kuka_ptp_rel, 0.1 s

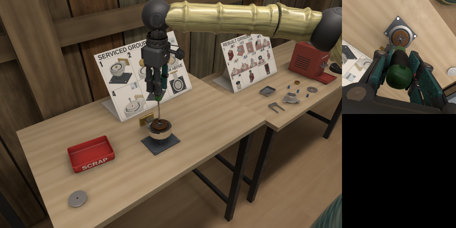R joints 101 16 90 86 -81 -90 -153, 777 121 258, 5 4 -100, -69 73 0, 30. Torso joints 654. Camera 77 317 704, 74 -26 -62, -34 -94 -2

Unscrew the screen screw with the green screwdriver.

PTP_REL {A1 0.47, A2 -0.15, A3 -0.69, A4 -0.18, A5 0.15, A6 0.09, A7 9.93}
GRIP(21.1)
SET_torso({t1 0.8})
